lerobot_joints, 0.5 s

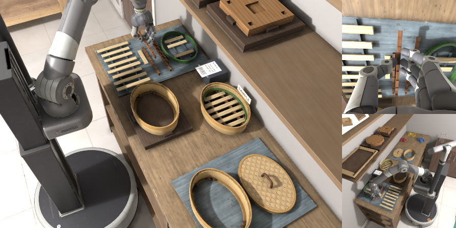R joints -45 45 -7 82 -11 60 17, 560 414 906, 4 1 -100, 100 6 4, 5, tips 0 -16 176, 30 13 178, 0 12 178, -30 12 178. Torso joints 752. Base. Camera 148 -1014 2134, 23 57 -79, 93 -37 0
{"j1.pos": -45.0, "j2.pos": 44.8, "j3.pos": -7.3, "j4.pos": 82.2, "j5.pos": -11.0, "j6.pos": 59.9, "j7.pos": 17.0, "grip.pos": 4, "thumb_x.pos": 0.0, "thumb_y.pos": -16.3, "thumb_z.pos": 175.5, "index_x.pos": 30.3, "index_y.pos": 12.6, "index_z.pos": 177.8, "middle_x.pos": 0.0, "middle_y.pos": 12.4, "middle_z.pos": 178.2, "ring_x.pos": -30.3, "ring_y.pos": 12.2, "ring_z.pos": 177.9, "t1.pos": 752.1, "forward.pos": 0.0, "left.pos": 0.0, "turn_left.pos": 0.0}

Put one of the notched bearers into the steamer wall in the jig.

{"j1.pos": -37.7, "j2.pos": 28.4, "j3.pos": -7.9, "j4.pos": 104.4, "j5.pos": -9.7, "j6.pos": 56.5, "j7.pos": 8.4, "grip.pos": 0, "thumb_x.pos": 0.0, "thumb_y.pos": -7.3, "thumb_z.pos": 172.0, "index_x.pos": 30.3, "index_y.pos": 8.5, "index_z.pos": 176.3, "middle_x.pos": 0.0, "middle_y.pos": 7.5, "middle_z.pos": 176.5, "ring_x.pos": -30.3, "ring_y.pos": 7.4, "ring_z.pos": 176.5, "t1.pos": 752.1, "forward.pos": 0.3, "left.pos": 0.0, "turn_left.pos": 0.0}
